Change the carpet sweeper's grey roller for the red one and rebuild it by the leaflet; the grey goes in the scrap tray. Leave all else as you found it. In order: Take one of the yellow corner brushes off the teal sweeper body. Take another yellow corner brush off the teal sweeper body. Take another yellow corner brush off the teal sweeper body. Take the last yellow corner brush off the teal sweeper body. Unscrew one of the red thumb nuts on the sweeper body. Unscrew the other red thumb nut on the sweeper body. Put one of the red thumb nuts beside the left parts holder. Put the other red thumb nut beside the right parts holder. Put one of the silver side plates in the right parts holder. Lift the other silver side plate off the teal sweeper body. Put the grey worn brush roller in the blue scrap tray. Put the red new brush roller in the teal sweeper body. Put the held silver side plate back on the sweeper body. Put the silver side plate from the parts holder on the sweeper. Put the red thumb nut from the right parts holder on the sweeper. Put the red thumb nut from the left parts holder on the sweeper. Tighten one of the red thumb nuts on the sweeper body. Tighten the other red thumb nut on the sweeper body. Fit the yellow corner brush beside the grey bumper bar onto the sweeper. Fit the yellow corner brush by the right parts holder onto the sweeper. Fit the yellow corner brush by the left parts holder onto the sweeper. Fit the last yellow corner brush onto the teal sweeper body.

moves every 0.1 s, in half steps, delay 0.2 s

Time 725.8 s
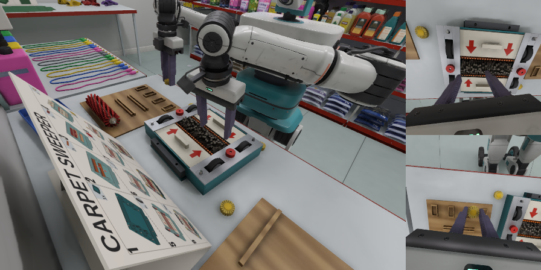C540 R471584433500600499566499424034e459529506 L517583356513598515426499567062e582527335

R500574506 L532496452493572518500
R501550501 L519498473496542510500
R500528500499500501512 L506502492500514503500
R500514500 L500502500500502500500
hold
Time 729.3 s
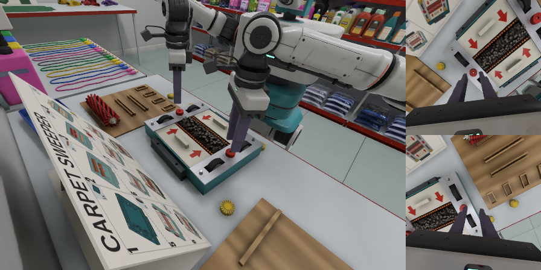C540 R484583396500600501497499600036e460508468 L526583342500600500488500599036e599527327

R507500476500548500500
R502500493500518500500
hold
hold
hold
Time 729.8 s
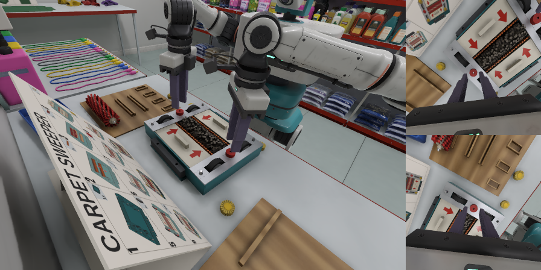C540 R486583389500600500544500590036e464504460 L526582342500600500488500599036e599527327

hold
hold
R501498501
R504498501
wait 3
R501516501 L500516500
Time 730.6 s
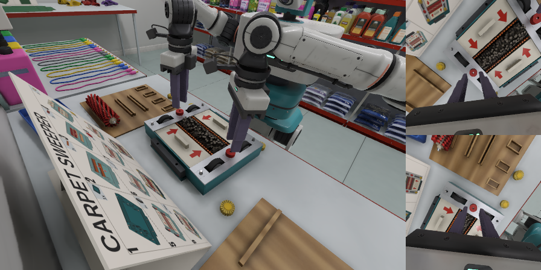C540 R486582389500600500544500590036e464504460 L526583342500600500488500599036e599527327

R503532500 L500530500
R501536499 L500536500
R500532500 L499532501
R500526500 L500526500
R500518500 L500518500
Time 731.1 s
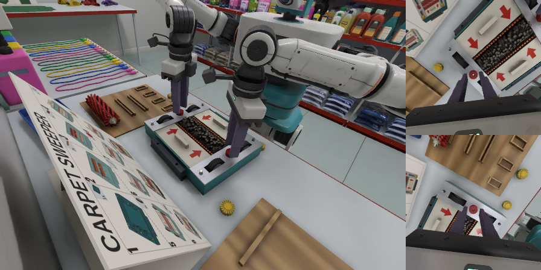C540 R486589389500600500544500590036e463506459 L526589342500600500488500599036e599530326

R500508500
L500502500
hold
R500500500499500499464 L500500500500500500464
hold
hold
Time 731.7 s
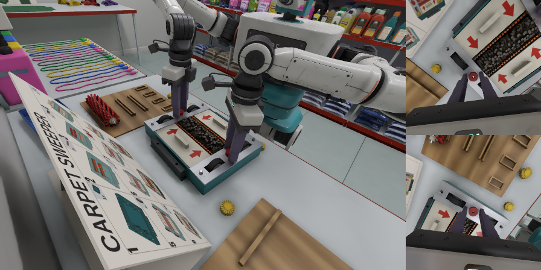C540 R486592389500600500544500590036e463508458 L526592342500600500488500599036e599532326

hold
hold
hold
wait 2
R501500501501454501500 L500500500500454500500
R501500501501410501500 L500500500500408500500
